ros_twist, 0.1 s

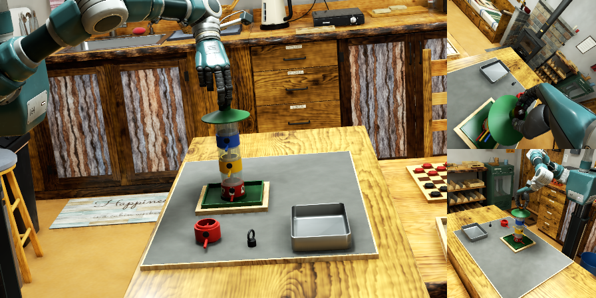R 579 -19 270, -1 0 -100, 25 -97 0, 22, tips 17 28 124, 24 66 125, 6 63 125, -9 40 59, -21 39 54. Base. Camera 791 -1610 644, -13 95 -30, 99 11 -10

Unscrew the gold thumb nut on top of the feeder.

twist: {linear: {x: 0.008, y: -0.008, z: 0.001}, angular: {x: 0.00, y: -0.02, z: 0.74}}
gripper: {position: 0.006}
thumb: {thumb_x: 0.004, thumb_y: 0.040, thumb_z: -0.029}
index: {index_x: -0.010, index_y: -0.027, index_z: -0.010}
middle: {middle_x: 0.000, middle_y: -0.014, middle_z: -0.009}
ring: {ring_x: 0.000, ring_y: 0.000, ring_z: 0.000}
little: {little_x: -0.003, little_y: 0.010, little_z: -0.007}
cmd_vel: {linear: {x: 0.000, y: 0.000}, angular: {z: 0.00}}
